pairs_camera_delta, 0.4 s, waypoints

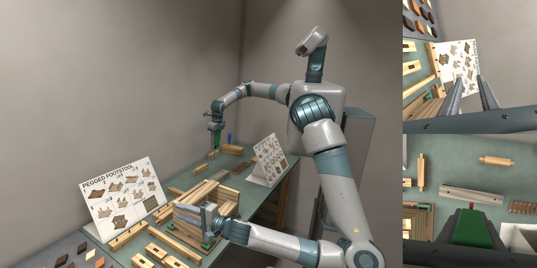R 88 74 1476, -4 92 39, 64 -28 72, 42. L -84 301 901, -81 -8 58, -7 -97 -24, 34. Base. Camera 823, 1 -95 -31

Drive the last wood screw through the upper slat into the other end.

R: position x=-99 y=+11 z=-143 rotation rx=+1.2 ry=-0.3 rz=+2.8 grip=-10 | L: position x=+0 y=+0 z=-1 | base forward=+0 left=+0 turn_left=+0.0
